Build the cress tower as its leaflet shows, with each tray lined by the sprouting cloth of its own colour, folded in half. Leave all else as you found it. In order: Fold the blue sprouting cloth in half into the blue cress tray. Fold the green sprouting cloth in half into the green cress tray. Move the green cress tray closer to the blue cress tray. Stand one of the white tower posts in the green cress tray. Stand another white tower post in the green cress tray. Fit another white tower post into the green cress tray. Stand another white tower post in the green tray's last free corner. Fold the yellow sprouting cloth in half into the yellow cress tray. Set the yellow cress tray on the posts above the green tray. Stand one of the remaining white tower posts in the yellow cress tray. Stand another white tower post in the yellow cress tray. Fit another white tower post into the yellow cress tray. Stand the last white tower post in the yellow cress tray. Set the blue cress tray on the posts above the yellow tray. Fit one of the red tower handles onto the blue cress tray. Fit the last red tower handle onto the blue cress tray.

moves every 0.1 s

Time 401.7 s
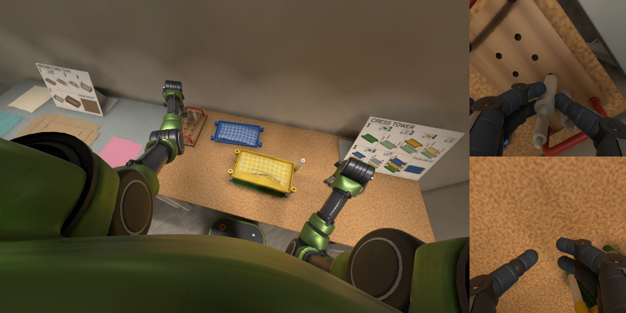C563 R615677311500600500427500432020t500480645i512518646m488518647e559655233 L418689422504600494448508585008t500514644i512490646m488488646e439623326

L501483498
L501479498
L502473498
L503469498
L505465497
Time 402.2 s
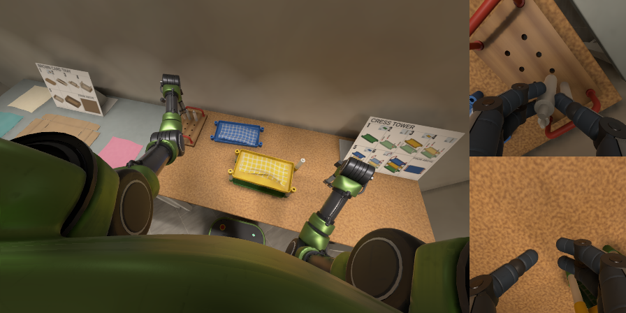C563 R615677311500600500427500432020t500480645i512518646m488518647e559655233 L419680422504600494448508585008t500514644i512490646m488488646e439624325

L506462496500501500500
L508462495
L509465494
L510471494499502500500t500480491i500516492m500519491
L512476493499503500500
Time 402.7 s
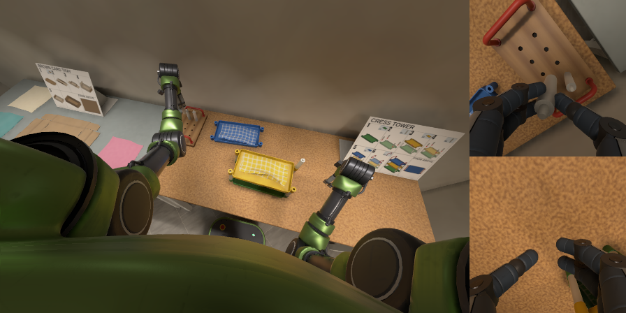C563 R615677311500600500427500432020t500480645i512518646m488518647e559655233 L422667421504600493449508586008t500514644i512490646m488488646e441625325

L516481490499505500500
L520483487500507500500
L526485482500508500500
L530486478500509500500
L536487473500509500500
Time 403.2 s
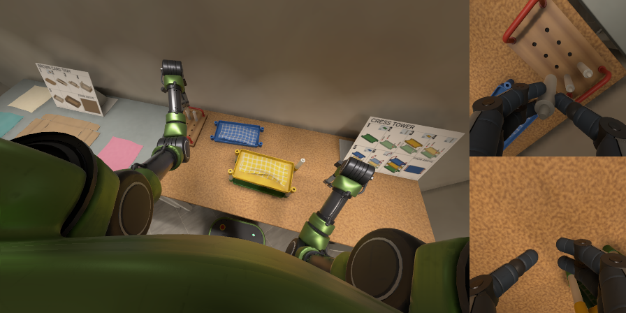C563 R615677311500600500427500432020t500480645i512518646m488518647e559655233 L430661416503600493457508590008t500514644i512490646m488488646e444629321

L540488469500509500500
L544489466500509500500t500479490i500517492m500520490
L548490463499509500500t500476488i500519491m500523489
L551490460499509500500t500473485i500522488m500525487
L553490458499509500500t500472484i500523488m500526486
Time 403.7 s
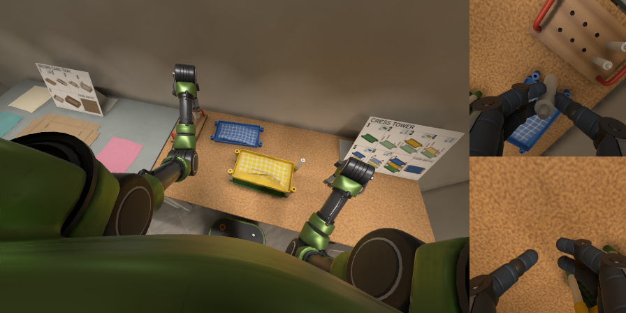C563 R615677311500600500427500432020t500480645i512518646m488518647e558655233 L450656401502600493470507595008t500514644i512490646m488488646e451637312

L554491456500509500500
L556492455500509499500t500472485
L556493455500509499500
L557494454499509499500
L556495455499509500500
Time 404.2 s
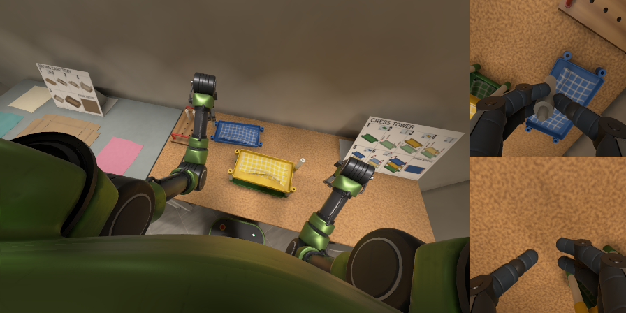C563 R615677312500600500427500432020t500480645i512518646m488518647e558655233 L473653384501600493482507598005t500513644i512495644m488486647e459644301

L555496455499509500500i500516491m500529484
L553496456499509500500i500512493m500531483
L552497457499509499500
L549498459500509499500t500478489i500507496m500527486
L548499460500509500500t500482492i500504498m500525488
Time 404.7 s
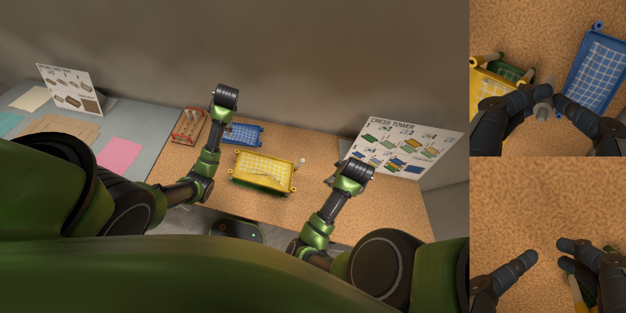C563 R614677312500600500427500432020t500480645i512518646m488518647e558655233 L494652367500600493495507600005t500513644i512497643m488485647e466647292

L548499459500509500500
L549499458499509500500
L550500456499509499500
L552500454499509499500
L553500453500509499500
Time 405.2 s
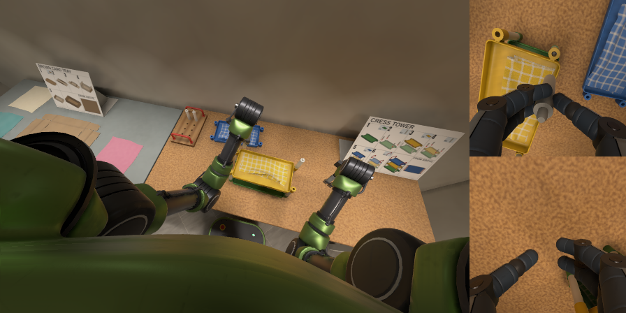C563 R614677312500600500427500432020t500480645i512518646m488518647e558655233 L515652350499600492507508599005t500513644i512496643m488485647e471649284

L553500452500509500500
L553500451500509500500t500480490m500527486
L551501453500509500500t500481491i500504499m500526487
L537500466t500482492i500503499
L520500481
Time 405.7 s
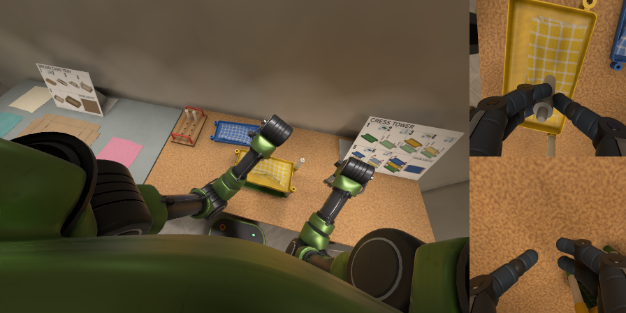C563 R612677311500600500427500432020t500480645i512518646m488518647e557655232 L532653333498600493518507598005t500513644i512496644m488485647e476648277

L506499493499501499500t500480491i500505498m500527486
Lt500482492i500503499m500526487
hold
hold
hold
hold
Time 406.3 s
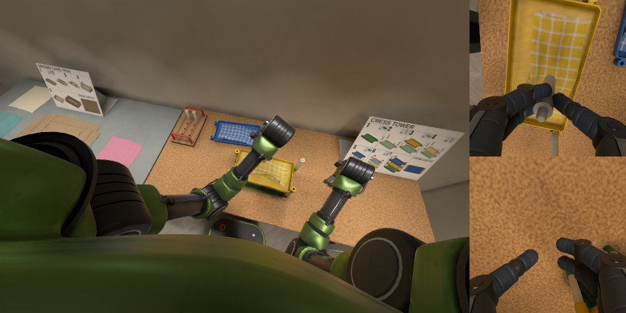C563 R615677312500600500427500432020t500480645i512518646m488518647e558655233 L536653333498600492519508598005t500513644i512496644m488485647e479648278

L498500500
hold
L497500500
hold
Li500502500m500527486
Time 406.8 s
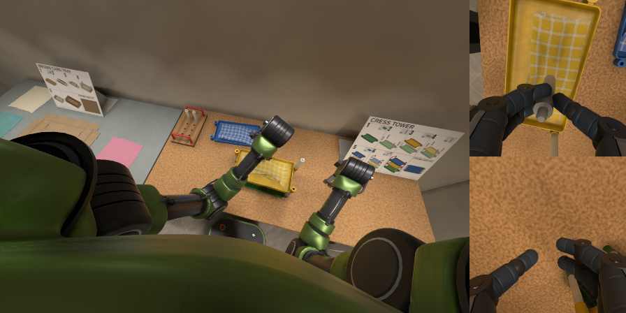C563 R614677312500600500427500432020t500480645i512518646m488518647e558655233 L535653333498600492519508598005t500513644i512496644m488485647e478648278

hold
hold
L515500485500503500500
L532500470500506500500
L545501459500508500500
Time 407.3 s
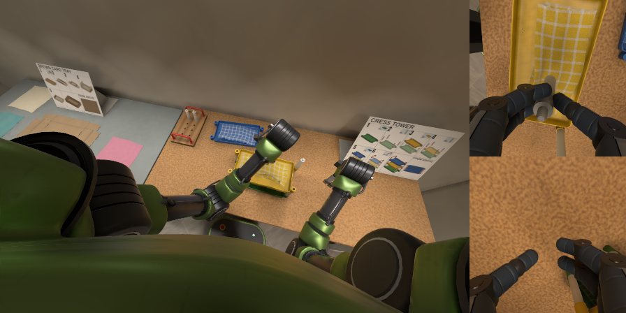C563 R615677312500600500427500432020t500480645i512518646m488518647e558655233 L541653328498600492523508597005t500513644i512496644m488486647e480648277

L548501456501508500500
L546502457500509500500
L543502460500509499500
L539502464500509499500t500480491i500503499m500528484
L535502467500509499500t500482492i500501500m500527485
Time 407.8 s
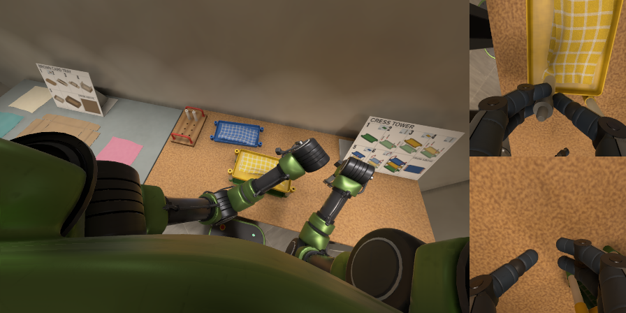C563 R612677311500600500427500432020t500480645i512518646m488518647e556655233 L557654312497600493534507594005t500513644i512496644m488485647e486646272

L530503471500509500500
L525503475500509500500m500528485
L520503480500508499500
L515504485499506499500
L510506490499504499500
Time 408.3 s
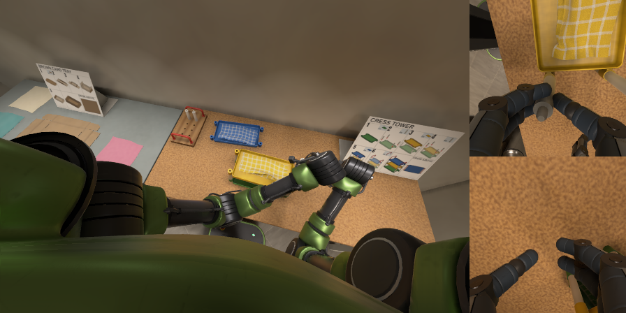C563 R612677311500600500427500432020t500480645i512518646m488518647e556655233 L567656303496600493544508589005t500513644i512496644m488485647e491644269

L507510493
L504511495
L502511496
L501509497
L500507498
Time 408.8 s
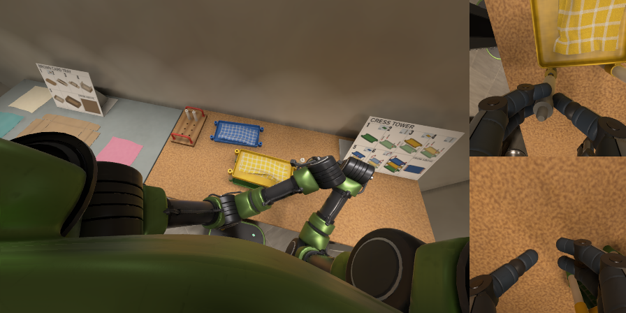C563 R612677311500600500427500432020t500480645i512518646m488518647e557655233 L569660302496600493545508589005t500513644i512496644m488485647e491644268

hold
L499502499
hold
hold
Li500500501m500529484
hold
